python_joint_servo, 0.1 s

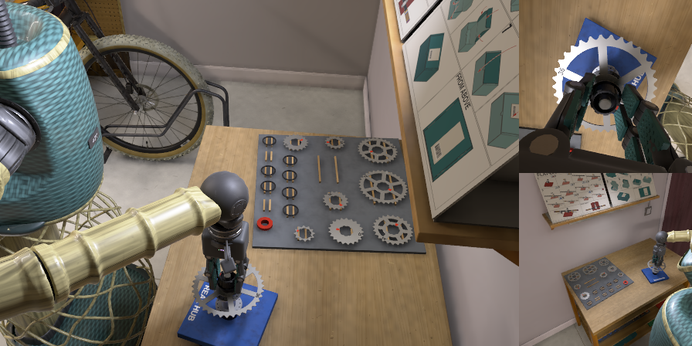R joints 130 65 53 121 103 82 -39, 610 -341 146, 0 0 -100, -100 2 0, 39. Torso joints 612. Camera 766 -997 1044, -10 73 -67, 99 15 1
arm.servo_j([2.262, 1.131, 0.919, 2.108, 1.805, 1.427, -0.683])
arm.gripper.move(0.039)
torso.move(0.612)

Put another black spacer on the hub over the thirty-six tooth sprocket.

arm.servo_j([2.250, 1.131, 0.911, 2.112, 1.791, 1.411, -0.680])
arm.gripper.move(0.029)
